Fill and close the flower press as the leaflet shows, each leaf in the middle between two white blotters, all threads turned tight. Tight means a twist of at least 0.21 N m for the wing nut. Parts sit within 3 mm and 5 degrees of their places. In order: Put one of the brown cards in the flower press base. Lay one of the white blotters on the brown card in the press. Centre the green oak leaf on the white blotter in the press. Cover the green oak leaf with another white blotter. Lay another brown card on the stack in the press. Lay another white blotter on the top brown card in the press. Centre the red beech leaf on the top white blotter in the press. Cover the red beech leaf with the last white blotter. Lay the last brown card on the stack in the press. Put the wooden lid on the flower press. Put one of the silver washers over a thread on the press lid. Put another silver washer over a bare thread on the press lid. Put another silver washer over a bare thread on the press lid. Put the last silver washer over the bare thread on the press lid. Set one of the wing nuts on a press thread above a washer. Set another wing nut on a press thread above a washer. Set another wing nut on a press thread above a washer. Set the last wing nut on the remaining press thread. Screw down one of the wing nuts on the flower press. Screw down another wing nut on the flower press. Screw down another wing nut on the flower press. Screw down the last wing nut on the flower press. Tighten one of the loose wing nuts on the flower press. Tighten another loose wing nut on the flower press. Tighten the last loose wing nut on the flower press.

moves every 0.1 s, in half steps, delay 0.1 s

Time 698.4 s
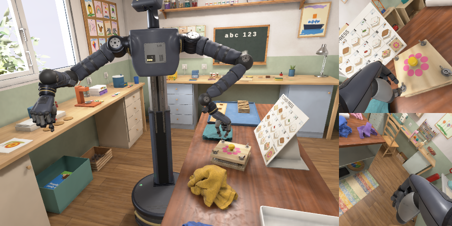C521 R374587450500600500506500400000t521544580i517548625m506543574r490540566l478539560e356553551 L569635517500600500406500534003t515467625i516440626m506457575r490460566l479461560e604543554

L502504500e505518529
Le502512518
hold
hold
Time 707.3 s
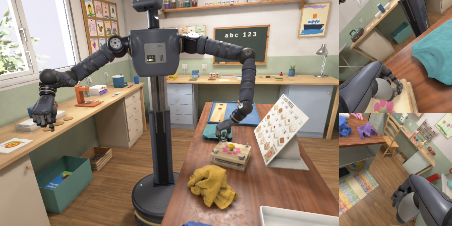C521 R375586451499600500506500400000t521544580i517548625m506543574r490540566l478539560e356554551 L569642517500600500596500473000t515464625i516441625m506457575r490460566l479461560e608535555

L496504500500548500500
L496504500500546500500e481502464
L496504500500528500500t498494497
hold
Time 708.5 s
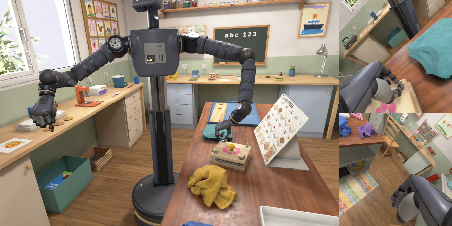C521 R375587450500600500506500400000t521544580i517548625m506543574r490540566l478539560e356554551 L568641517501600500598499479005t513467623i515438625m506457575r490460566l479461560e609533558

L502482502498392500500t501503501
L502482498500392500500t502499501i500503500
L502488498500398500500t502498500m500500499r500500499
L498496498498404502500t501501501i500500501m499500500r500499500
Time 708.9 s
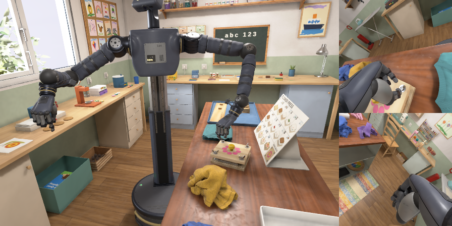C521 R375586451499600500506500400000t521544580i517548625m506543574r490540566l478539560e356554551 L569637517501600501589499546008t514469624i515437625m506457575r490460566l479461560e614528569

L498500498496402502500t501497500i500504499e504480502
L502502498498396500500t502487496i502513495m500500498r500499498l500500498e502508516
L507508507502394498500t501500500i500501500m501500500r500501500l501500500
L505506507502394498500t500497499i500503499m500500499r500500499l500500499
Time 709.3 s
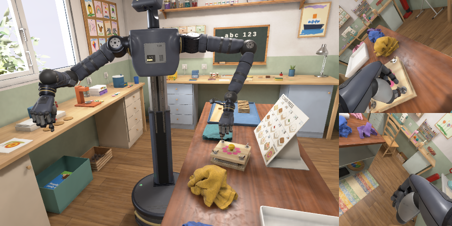C521 R375587450499600500506500400000t521544580i517548625m506543574r490540566l478539560e356554551 L568636516499600499534501594000t515464623i516444624m506457574r490459566l479461559e615526571

L502504500500394500500t500494498i501507498m500500497r500500497l500500498
L502504498500392500500t499504501i499497501m500500501r500500501l500500501
L500504498500392498500i499493502e472546441
L500504500502394498500t500506502i499493502r500500502
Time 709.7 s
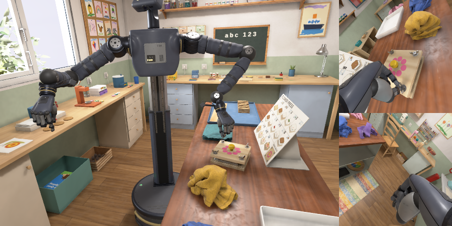C521 R375586451499600500506500400000t521544580i517548625m506543574r490540566l478539560e356554551 L569636517499600500457500590000t515461622i517447623m506457572r490460564l479461558e612534566

L500518500502426498500
L500540502502468498500
L500538500500492500500
L500520498500500500500t500499500
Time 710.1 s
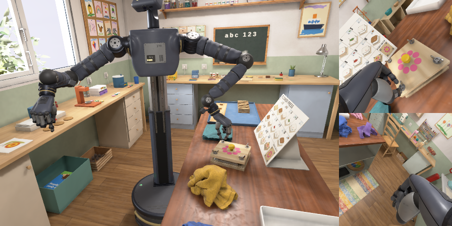C521 R374587450499600500506500400000t521544580i517548625m506543574r490540566l478539560e356554551 L569640517500600500417500556004t515467624i516440625m506457574r490460566l479461560e606543557

L500506498500512500500t500497500i500502500
L500504498500530500500t501491498i501508498m500500498r500500498l500500498e509482507
L500502500500540500500t501488496i502512496m500500497r500500497l501500497
L500502500500542500500t500492497i501509497m500500497r500500497
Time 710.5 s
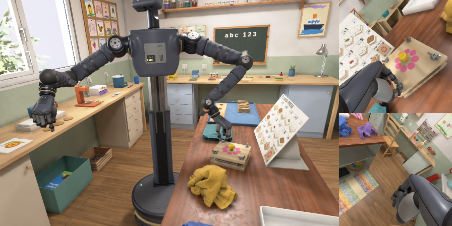C521 R375587451499600500506500400000t521544580i517548625m506543574r490540566l478539560e356553551 L569642517500600500423500563001t516465624i516441625m506457574r490460566l479461559e606543557

L500504500500542500500t500493498m500500497r500500497l501499497
L500504500500540502500i501508497m500500497r500500497
L500504500500540502500t500495499i502509497m500500497r500500497l500500498
L500504500500542500500m500500497r500500497l500500498
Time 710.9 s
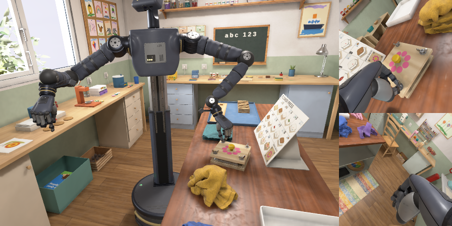C521 R375587451499600500506500400000t521544580i517548625m506543574r490540566l478539560e356553551 L569642517500600500445500584000t516459622i516443625m507456570r490460561l479460555e609539561

L502504500500530500500m500500497l500500498
Lt500497499i501506498m500500497r500499497l500499498
Lt499498499i500505498m500500497l500499498
L500506500t499499500i500504499
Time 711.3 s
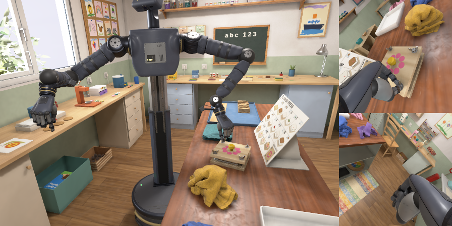C521 R375587451499600500506500400000t521544580i517548625m506543574r490540566l478539560e356553551 L569642517500600501464500593000t516459623i517444625m507456566r490460558l479460553e611536564

L500506500500500500500t499500500i500503499m500499499r499498500l500499500
L500506500500514500500i500502499e504490500
L502506500500532500500t500501500m500500501r500499501l500500501
L502506500500544500500i500502499m500501502r500500502l501501501
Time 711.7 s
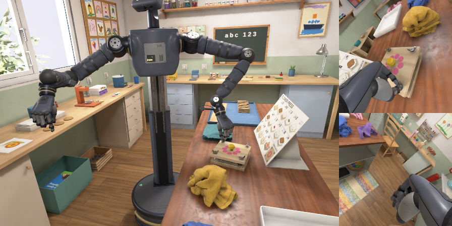C521 R374587451500600500506500400000t521544580i517548625m506543574r490540566l478539560e356554551 L569642517500600500470500596000t516459623i516443625m507455564r490458557l478459552e611536564

L502506500500548500500t500499500i501504499l501501501
L502506500500534502500t500497499i501506498r499500500
L502506500500514502500t499496499i501507498m500499498r500500498l500499499
L500506500500504500500r500499498
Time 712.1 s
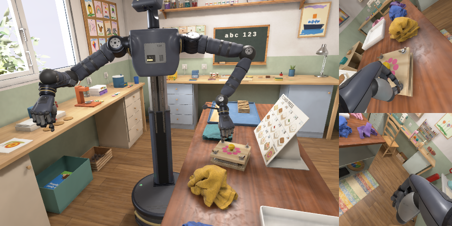C521 R375586451499600500506500400000t521544580i517548625m506543574r490540566l478539560e356554551 L569642517500600500497500600000t517459622i516443625m507456566r490458559l479459553e613532568

Lt499497499m500499498r500499498l500499498
Lt500498500i501505499
L502506500500514500500t500499500i501504499
L502506500500532500500t499500500i500503499l500500501
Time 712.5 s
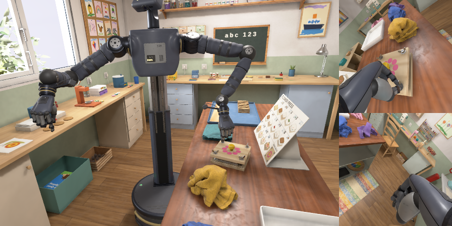C521 R375587451499600500506500400000t521544580i517548625m506543574r490540566l478539560e356554551 L569642517500600500499500600000t516459623i516443625m507455564r490457557l478458551e613532568

L500506500500544500500t499501500i500502499m500501501r500501501l501501502
L500506500500546502500t499502501i500501500m500501503r500501502
L502506500500534502500i500501500m500501504r500501503l501501503
Lr500501503
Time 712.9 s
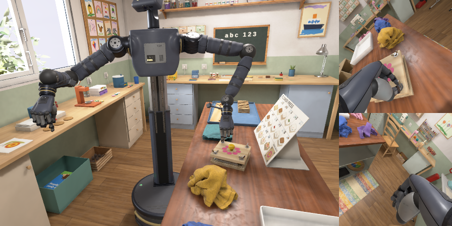C521 R375587451499600500506500400000t521544580i517548625m506543574r490540566l478539560e356554551 L569642517500600500529500596000t517460623i516442625m507456566r490458558l479459553e614530570

Lt498503500i500501499m499500502l500501502
Li500501500m499500502r500501502l500501502
Lt498504501i500500499m500500503
L500506500500514500500t498502500i501503499r500500502
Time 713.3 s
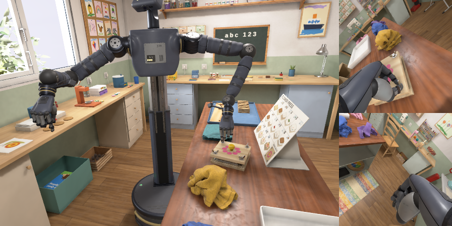C521 R374587451500600500506500400000t521544580i517548625m506543574r490540566l478539560e356554551 L569642517500600500532500595000t517460623i516442625m506456569r490459561l478461556e614530570

L500506500500534500500t498499500i501505499m500500499r500499500l501499500
L502506498500544500500t498496499i501508498m500500497r500499498l501499498
L502506498500546500500t499494498i501509497m500500497
L502506498500534500500t499495499i501507498m500500497r500500497l500500498
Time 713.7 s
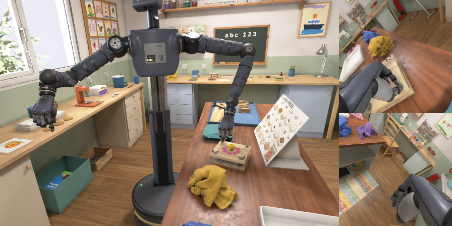C521 R375586451499600500506500400000t521544580i517548625m506543574r490540566l478539560e356554551 L569642517500600500554500584000t517460623i516443625m506456568r490458561l479460555e614530571

Lt499497499i501505498m500500497l500500498
Lt498498500i501504499r500499497l500499498
Lt497499500i500502500m500499499r500499499
L502506500500502500500t497500500i500501500m500500501r500500501l500500501
L502506500500514500500t497501500m500500503r500501502
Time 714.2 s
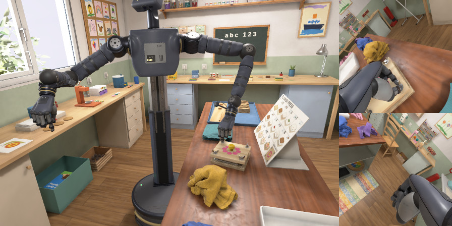C521 R374587451500600500506500400000t521544580i517548625m506543574r490540566l478539560e356554551 L569642517500600500563500578000t517460623i516443625m507456565r490458558l478459552e614530571

L502506498500532500500t498502500i500501499m500501504r500501503l501501503
L502506498500544500500t498502501r500501503
L502506498500548500500t497503501i500501500m500500503l500501503
L502506500500534502500t496501500i500502499r500500502
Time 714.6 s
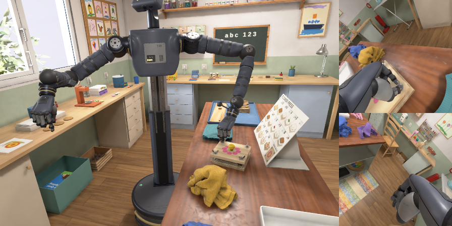C521 R375587451500600500506500400000t521544580i517548625m506543574r490540566l478539560e356554551 L569642517501600500577499564000t518461623i516442625m507457569r490459561l479460555e614531571

L502506498t496501500r500500501l500500501
L502506498500504500500t497502500i500502499
Lt497500500i500503499
Lt498498499i501506498m500500498r500500499l500500499
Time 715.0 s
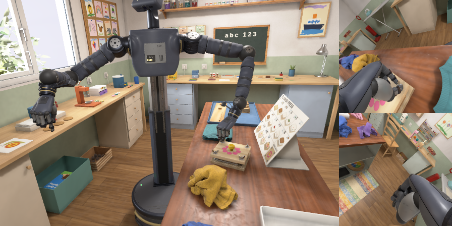C521 R375587451499600500506500400000t521544580i517548625m506543574r490540566l478539560e356554551 L569642517500600500586500552000t518461623i516441625m507456571r490459563l479460557e613532570

Lt497496499i501508498m500500497r500500497l500499498
L502506498500514500500t497495499m500500497l501499498
L502506500500532500500t497496499m500500497r500500497l501499498
L502506500500544500500t497497499i501505498m500500497r500499497l500499498
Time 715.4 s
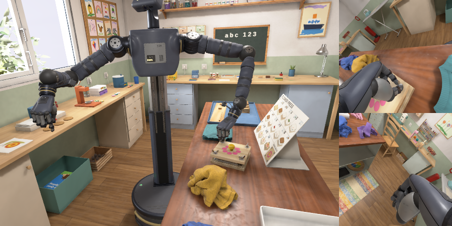C521 R375587451499600500506500400000t521544580i517548625m506543574r490540566l478539560e356554551 L569642517500600500588500548000t518461623i516443625m507456568r490459560l479460555e613533570

L502506498500548500500t497499500i501504499
L502506498500534500500t496501500i500502499m499500500r499499500
L502506498500516500500t496501500m500500502r500500502l500501501
Lm500500503r500501503l501501502
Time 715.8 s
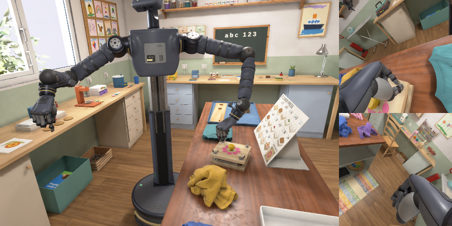C521 R374587451499600500506500400000t521544580i517548625m506543574r490540566l478539560e356554551 L569642517501600500598499521000t520461624i516442625m507456566r490458558l478459553e612534566

Lm500500503r500501503l501501502
Lt496499500i501505499
L502506498500514502500i501506499m499500500r500499500
L502506498500532500500m500500499r500499499l500500499
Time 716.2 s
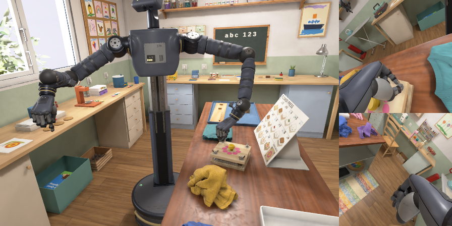C521 R374587451500600500506500400000t521544580i517548625m506543574r490540566l478539560e356554551 L569642517501600500598499519000t520461623i516441625m506456569r490459561l479460555e612534566

L500506498500544500500t496500500i501504499
L500506498500548500500t495501500
L502506496500534500500t495501500i500502499m500500501r500501501l500500501
L502506496500516500500m500500502
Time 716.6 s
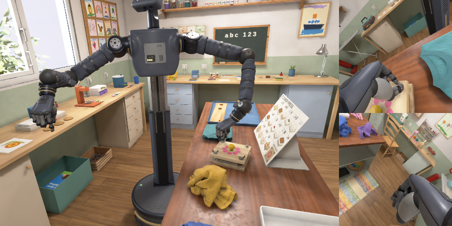C521 R374587451499600500506500400000t521544580i517548625m506543574r490540566l478539560e356554551 L568642517500600500599500488000t521461624i516442625m506456568r490458561l479460555e609537560

Lt494502500r500501502l500500502
Li500502500m500500502
Lt494502500r500500502l501501502
L502506498500514500500t494501500i501503499r500500501
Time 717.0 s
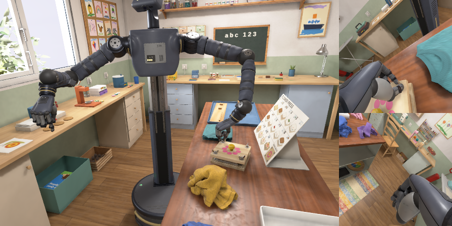C521 R374587451500600500506500400000t521544580i517548625m506543574r490540566l478539560e356554551 L568642517500600500599500484000t521461623i516441626m507456571r490460563l478460557e609537560

L500506498500534500500t494501501
L500506498500546500500t494502501
L502506496500548500500t494500500l500500499
L500506496500534500500r500500499
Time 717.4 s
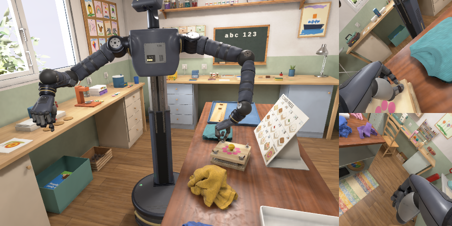C521 R374586451499600500506500400000t521544580i517548625m506543574r490540566l478539560e356554551 L568642517500600500592500461000t522461624i516441625m506456571r490460564l479461558e607538556

Lt493501500
L502506498500504500500
Lt493500500i501504499m500500499
Ll500499500
